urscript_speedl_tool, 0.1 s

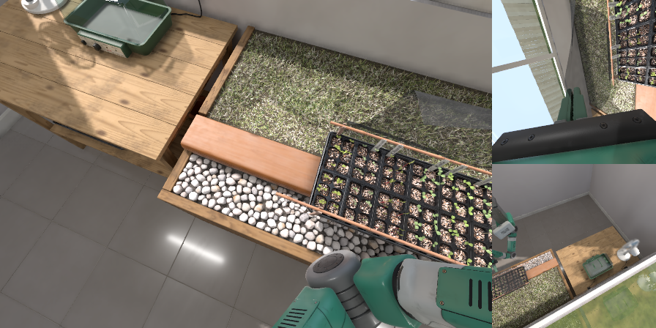R 354 197 115, 33 50 80, -19 86 -47, 2. Base. Camera 631, 0 93 36, 100 0 0

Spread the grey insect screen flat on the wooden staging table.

speedl(in_tool([-0.010, -0.226, -0.008, -0.17, -0.05, 0.00]), a=5)
rq_move(243)
set_base([0.000, 0.000, 0.00])
